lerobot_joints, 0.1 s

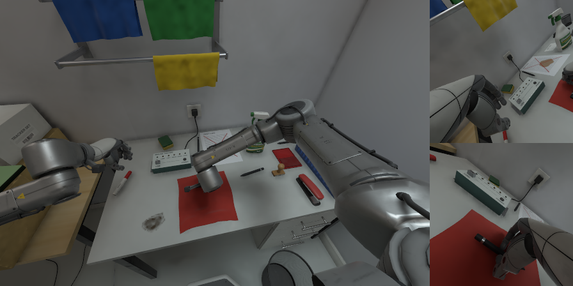R joints 77 32 -101 101 -146 66 -73, 557 -46 735, 0 0 -100, 100 1 0, 4, tips 17 36 122, 19 66 123, 7 47 75, -11 44 67. L joints 37 73 -50 136 33 -60 60, 573 239 963, 17 -6 -98, -93 33 -18, 26, tips 15 -29 134, 25 -72 135, 7 -72 135, -11 -72 131. Torso joints 709. Base. Head -11 43. Camera 137 -15 1413, 71 -15 -68, -20 -98 0
{"right_j1.pos": 76.8, "right_j2.pos": 32.3, "right_j3.pos": -101.2, "right_j4.pos": 100.7, "right_j5.pos": -146.1, "right_j6.pos": 66.3, "right_j7.pos": -73.2, "right_grip.pos": 4, "right_thumb_x.pos": 17.4, "right_thumb_y.pos": 36.4, "right_thumb_z.pos": 121.8, "right_index_x.pos": 18.6, "right_index_y.pos": 66.3, "right_index_z.pos": 123.2, "right_middle_x.pos": 6.8, "right_middle_y.pos": 47.4, "right_middle_z.pos": 75.0, "right_ring_x.pos": -10.8, "right_ring_y.pos": 44.0, "right_ring_z.pos": 67.1, "left_j1.pos": 37.1, "left_j2.pos": 72.6, "left_j3.pos": -49.6, "left_j4.pos": 136.4, "left_j5.pos": 33.0, "left_j6.pos": -60.0, "left_j7.pos": 60.2, "left_grip.pos": 26, "left_thumb_x.pos": 15.1, "left_thumb_y.pos": -29.3, "left_thumb_z.pos": 134.1, "left_index_x.pos": 25.0, "left_index_y.pos": -71.9, "left_index_z.pos": 135.2, "left_middle_x.pos": 6.8, "left_middle_y.pos": -72.1, "left_middle_z.pos": 135.1, "left_ring_x.pos": -11.2, "left_ring_y.pos": -72.2, "left_ring_z.pos": 131.3, "t1.pos": 708.9, "forward.pos": 0.0, "left.pos": 0.0, "turn_left.pos": 0.0, "pan.pos": -11.5, "tilt.pos": 42.9}

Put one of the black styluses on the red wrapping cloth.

{"right_j1.pos": 76.8, "right_j2.pos": 32.3, "right_j3.pos": -101.2, "right_j4.pos": 100.7, "right_j5.pos": -146.1, "right_j6.pos": 66.3, "right_j7.pos": -73.2, "right_grip.pos": 11, "right_thumb_x.pos": 15.8, "right_thumb_y.pos": 31.0, "right_thumb_z.pos": 121.9, "right_index_x.pos": 17.6, "right_index_y.pos": 70.6, "right_index_z.pos": 123.2, "right_middle_x.pos": 6.8, "right_middle_y.pos": 47.5, "right_middle_z.pos": 76.2, "right_ring_x.pos": -10.8, "right_ring_y.pos": 42.8, "right_ring_z.pos": 71.0, "left_j1.pos": 37.1, "left_j2.pos": 72.6, "left_j3.pos": -49.6, "left_j4.pos": 136.4, "left_j5.pos": 33.0, "left_j6.pos": -60.0, "left_j7.pos": 60.2, "left_grip.pos": 26, "left_thumb_x.pos": 15.3, "left_thumb_y.pos": -28.7, "left_thumb_z.pos": 134.5, "left_index_x.pos": 25.2, "left_index_y.pos": -72.3, "left_index_z.pos": 135.3, "left_middle_x.pos": 6.8, "left_middle_y.pos": -72.2, "left_middle_z.pos": 135.1, "left_ring_x.pos": -11.2, "left_ring_y.pos": -72.5, "left_ring_z.pos": 131.0, "t1.pos": 708.9, "forward.pos": 0.1, "left.pos": 0.0, "turn_left.pos": 0.0, "pan.pos": -11.5, "tilt.pos": 42.9}
